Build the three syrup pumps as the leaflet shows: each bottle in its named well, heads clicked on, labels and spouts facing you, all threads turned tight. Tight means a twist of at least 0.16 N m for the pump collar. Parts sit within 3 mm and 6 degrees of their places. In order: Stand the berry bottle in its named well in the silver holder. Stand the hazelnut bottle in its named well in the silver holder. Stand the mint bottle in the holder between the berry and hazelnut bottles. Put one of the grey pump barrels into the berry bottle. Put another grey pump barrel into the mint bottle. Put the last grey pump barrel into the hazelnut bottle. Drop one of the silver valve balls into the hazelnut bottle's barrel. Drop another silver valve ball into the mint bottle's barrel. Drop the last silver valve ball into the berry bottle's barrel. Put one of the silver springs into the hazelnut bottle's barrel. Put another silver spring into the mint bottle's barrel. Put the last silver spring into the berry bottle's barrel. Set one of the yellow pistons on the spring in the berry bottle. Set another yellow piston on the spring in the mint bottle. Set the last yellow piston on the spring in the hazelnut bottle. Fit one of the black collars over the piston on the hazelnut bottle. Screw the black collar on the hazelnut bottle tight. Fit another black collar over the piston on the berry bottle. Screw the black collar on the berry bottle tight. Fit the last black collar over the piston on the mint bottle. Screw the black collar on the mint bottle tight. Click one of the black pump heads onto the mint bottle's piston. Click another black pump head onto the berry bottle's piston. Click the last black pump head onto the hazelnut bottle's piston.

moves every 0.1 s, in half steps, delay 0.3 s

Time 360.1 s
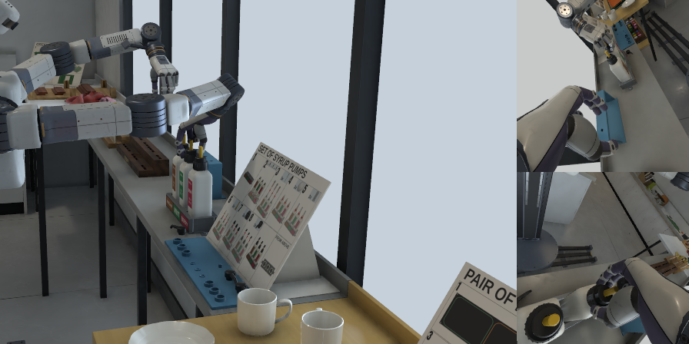C514 R455611743500600499409500542032t515524624i524571625m506572625r490540562l479540556e434570671 L419584835500600500441500581052t515487624i523419626m506419625r490460566l479461559e336554826

R502504499500578500500t502518495i499491498l500501498
R500504500502582499500t502517495i499492498m500491497r500501498l500501498e511486411
R500504500502582499500t502518495i499491498
R500504500502582499500t503522494i498490498m500489497r500501499e498460432
R500502500500582500500t503527492i498488497m500488496r500501499
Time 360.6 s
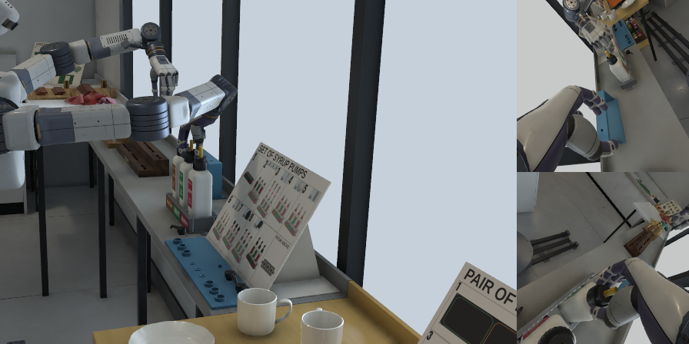C514 R455611743500600499436501577033t515523624i524571625m506572625r490541558l478541553e438570656 L419584835500600500441500581052t515487624i523419626m506419625r490460566l479461559e336555826

R500502500500582500500t503528491i498487497m500487496
R500502500500582500500
R500502500502582499500e481428493
R500502500502582499500
R501502502501582502500t503526492e475428528
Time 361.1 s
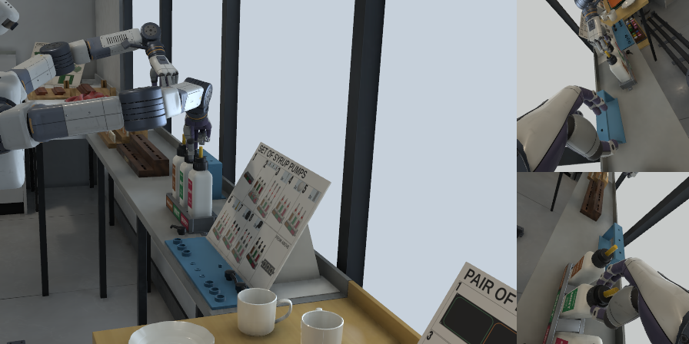C514 R455611743500600499500501600033t515523624i524571625m506571625r490543556l478541551e437560641 L418584835500600500441500581052t515487624i523419626m506419625r490460566l479461559e336555826

R501502502501582502500
R501502502500582500500t503528491
R500502500500574500500t505540484i498480494m499480493
R501502502498568501500t505541482i498479493m499479492e483472555
R502502501498564501500t505542481i497478493m499478491
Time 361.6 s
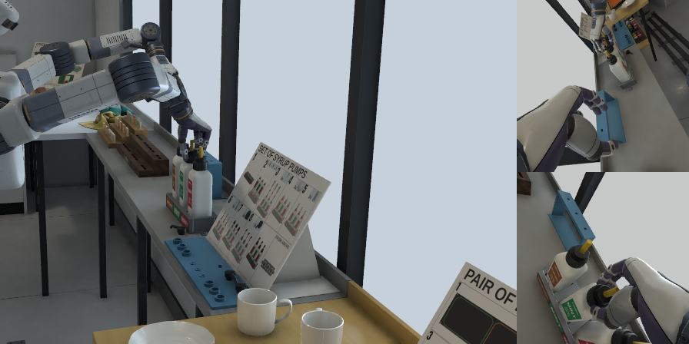C514 R455611743500600500564500577033t515524624i524571625m506572625r490543556l478541551e432543644 L418584835500600500441500581052t515487624i523419626m506419625r490460566l479461559e336555826

R501502502498566501500
R500502500500564500500e494508550
R500502500500560500500
R502502499500554500500
R502502499498550501500t511542481
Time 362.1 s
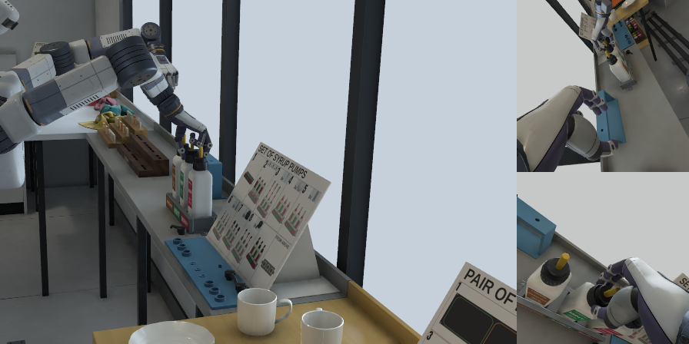C514 R455611743500600500594500534032t514525624i524571625m505571625r490543556l478541551e428537657 L419584835500600500441500581052t515487624i523419626m506419625r490460566l479461559e336554826

R500502500498544501500
R500502500500538500500
R499502498500526500500
Rt514542481
hold
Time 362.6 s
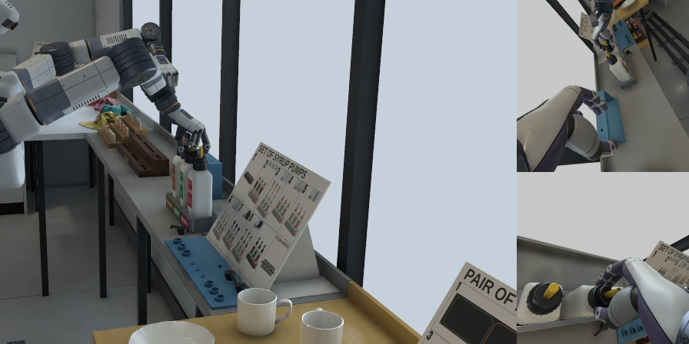C514 R455611744500600500599500488031t510525624i524569625m505572625r490543556l478541551e426539667 L418584835500600500441500581052t515487624i523419626m506419625r490460566l479461559e336555826

Rt516542480i496479493
hold
R500502500500508500500t517542480
R502502499500524500500
R500502500500530500500
R499502498498522501500t519543480
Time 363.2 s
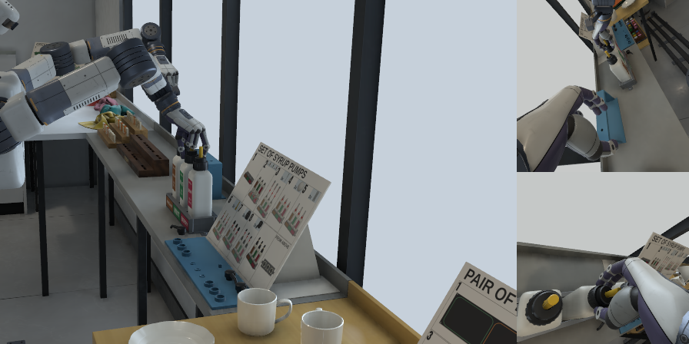C514 R455611744500600500597500474031t509525623i524569625m505572625r490543556l478541551e426540670 L419584835500600500441500581052t515487624i523419626m506419625r490460566l479461559e336555826

hold
hold
Rt517536486i497483495m500481493
Rt508514497i498493498m500492498
Rt500499500i500501500m500501500
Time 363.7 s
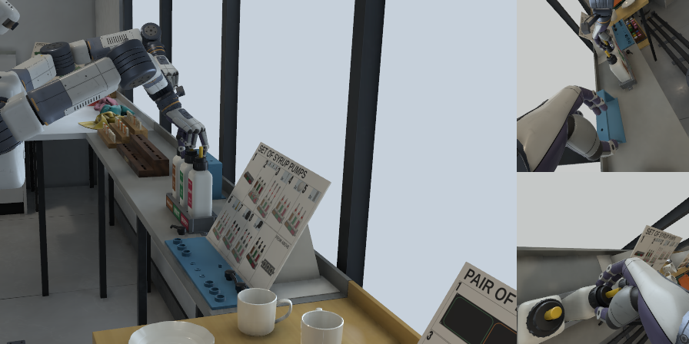C514 R455611744500600499593500462030t507525623i525569625m505572625r490543556l478541551e425541674 L419584835500600500441500581052t515487624i523419626m506419625r490460566l479461559e336555826

Rt500497500i499503500m499503500
Rt501496500i499505500m499505500
Rt505487500i499513500m500512500r500498503l500499503
Rt507488500i499513500m501508500r500498506
Rt506494501i499505500m501501500r500498506l501497504
Rr500500503l501499504
